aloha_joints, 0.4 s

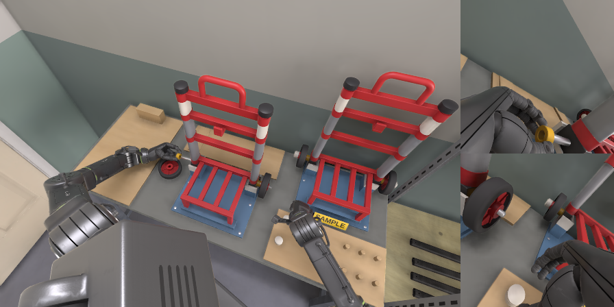R joints 39 34 -63 108 24 -67 56, 496 -57 65, -3 12 -99, 98 21 0, 40, tips 12 13 104, 19 66 105, 5 65 105, -8 34 56, -18 33 50. L joints -4 59 -22 59 -4 62 143, 432 425 77, 23 -97 -7, -97 -24 7, 16, tips 13 -23 104, 20 -52 105, 5 -51 105, -8 -36 47, -18 -35 43. Torso joints 692. Base. Camera 127 -75 890, 45 34 -83, 61 -79 0
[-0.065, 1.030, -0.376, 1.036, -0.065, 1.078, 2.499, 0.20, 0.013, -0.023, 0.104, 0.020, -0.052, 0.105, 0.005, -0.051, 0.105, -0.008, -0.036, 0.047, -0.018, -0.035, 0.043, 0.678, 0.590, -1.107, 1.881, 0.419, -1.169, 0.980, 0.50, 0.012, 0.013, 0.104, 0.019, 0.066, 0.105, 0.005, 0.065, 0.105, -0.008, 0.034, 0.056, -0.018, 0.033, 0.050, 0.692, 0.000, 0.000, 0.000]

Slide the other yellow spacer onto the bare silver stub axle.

[-0.060, 1.054, -0.388, 1.059, -0.089, 1.051, 2.496, 0.01, 0.014, -0.033, 0.102, 0.019, -0.046, 0.104, 0.005, -0.048, 0.104, -0.008, -0.036, 0.047, -0.018, -0.034, 0.043, 0.654, 0.574, -1.116, 1.835, 0.395, -1.123, 0.980, 0.50, 0.013, 0.013, 0.104, 0.019, 0.066, 0.105, 0.005, 0.066, 0.106, -0.008, 0.034, 0.056, -0.017, 0.033, 0.050, 0.692, 0.000, 0.000, 0.000]
